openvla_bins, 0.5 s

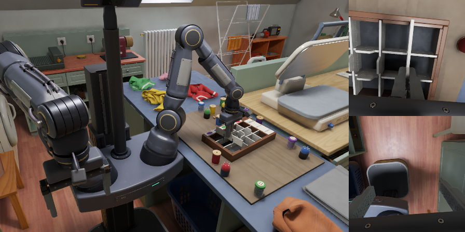R -215 193 573, -4 87 50, -84 24 -49, 110. L 262 88 1190, 0 89 46, -80 27 -54, 4. Base. Camera 1598, 4 -87 -50

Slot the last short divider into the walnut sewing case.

128 128 128 128 128 128 255 126 135 134 128 128 128 0 128 128 128
